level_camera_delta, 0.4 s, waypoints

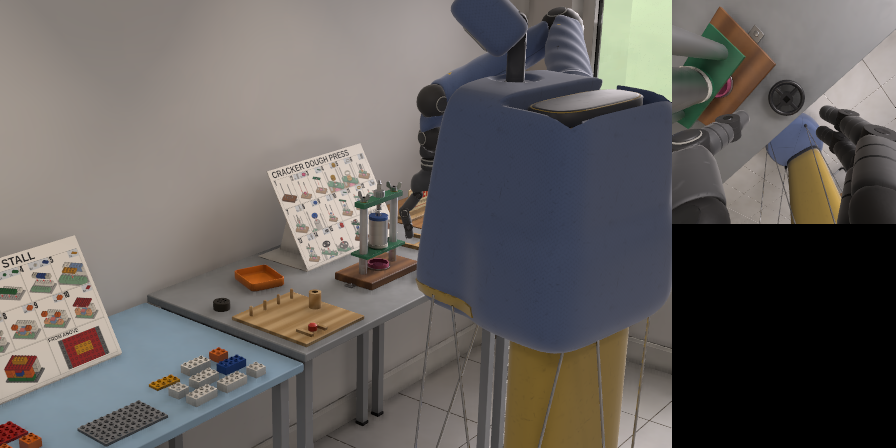R 259 938 2732, 1 100 -1, 100 -1 1, 92, tips 0 -58 177, 15 56 178, -15 57 178. Base. Camera 1815, 0 32 95, 100 0 0

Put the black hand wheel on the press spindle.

R507582501500475501501t500500500i500500500m500500500 B500500500
